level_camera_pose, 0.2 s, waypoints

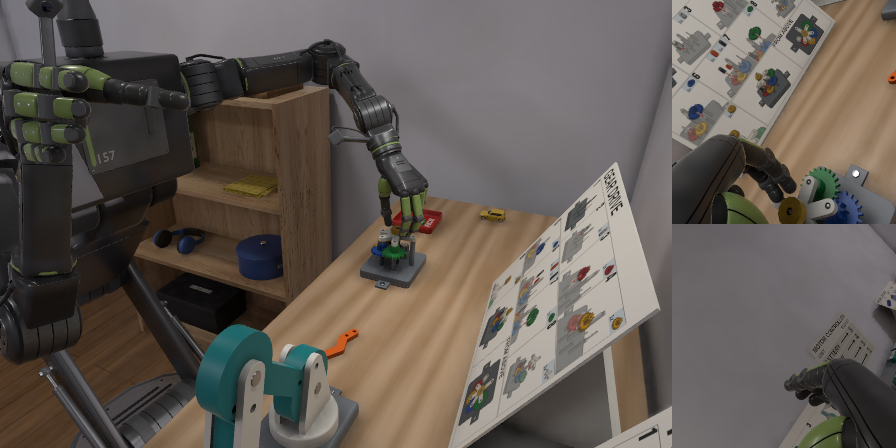R -160 63 367, 96 2 -28, -26 -23 -94, 96, tips 15 -12 123, 21 106 124, 4 106 125, -13 107 122, -28 104 102. L 115 393 821, 0 100 0, -55 0 84, 36, tips 14 -21 124, 24 -72 126, 7 -72 125, -10 -40 66, -21 -39 60. Base. Camera 491, 0 43 90, 100 1 0
R460516342596502472474477406096t500500500i500500500m500500500r500500500l500500500 L529598455500600500445500584036t500500500i500500500m500500500r500500500l500500500 B500500500

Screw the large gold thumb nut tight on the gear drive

L529598455500600500422500563036i500501500
